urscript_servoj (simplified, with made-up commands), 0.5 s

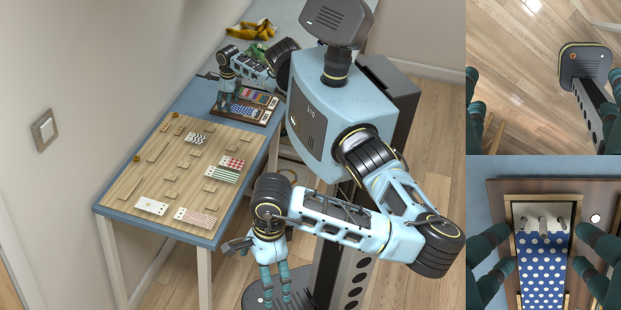R joints -27 23 68 84 33 -93 67, 89 -646 32, -2 -1 -100, -65 -76 1, 57, tips 18 -37 131, 19 36 131, -19 37 131, -19 -36 131. L joints 151 79 -131 113 107 -105 122, 384 369 397, 0 0 -100, 0 -100 0, 112, tips 19 66 131, 19 -66 131, -19 -66 131, -19 66 131. Torso joints 790. Base. Camera 676 936 1288, -27 -69 -67, -94 35 2
right: servoj([-0.4783, 0.3952, 1.1848, 1.4671, 0.5733, -1.6302, 1.1739])
right: rq_move(124)
right: set_thumb([0.018, -0.037, 0.131])
right: set_index([0.019, 0.036, 0.131])
right: set_middle([-0.019, 0.037, 0.131])
right: set_ring([-0.019, -0.036, 0.131])
left: servoj([2.6407, 1.3836, -2.2794, 1.9693, 1.8693, -1.8260, 2.1280])
left: rq_move(0)
left: set_thumb([0.019, 0.066, 0.131])
left: set_index([0.019, -0.066, 0.131])
left: set_middle([-0.019, -0.066, 0.131])
left: set_ring([-0.019, 0.066, 0.131])
set_torso([0.790])
set_base([0.000, 0.000, 0.0000])

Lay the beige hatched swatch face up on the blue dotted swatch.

right: servoj([-0.4945, 0.3922, 1.2119, 1.5549, 0.5874, -1.7084, 1.1994])
right: rq_move(113)
right: set_thumb([0.018, -0.039, 0.131])
right: set_index([0.019, 0.039, 0.131])
right: set_middle([-0.019, 0.040, 0.131])
right: set_ring([-0.019, -0.040, 0.131])
set_base([0.000, 0.000, 0.0004])
